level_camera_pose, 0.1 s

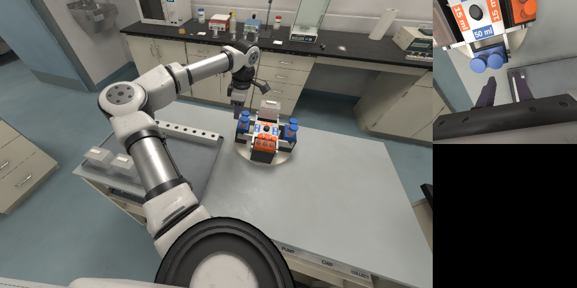R 85 429 523, -1 100 0, -27 0 -96, 36. Base. Head 6 50. Camera 609, 0 77 64, 100 0 0
R521607381499600500473500404036 B500500500 E500500

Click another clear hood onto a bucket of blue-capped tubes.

R510610374499600500472500404036
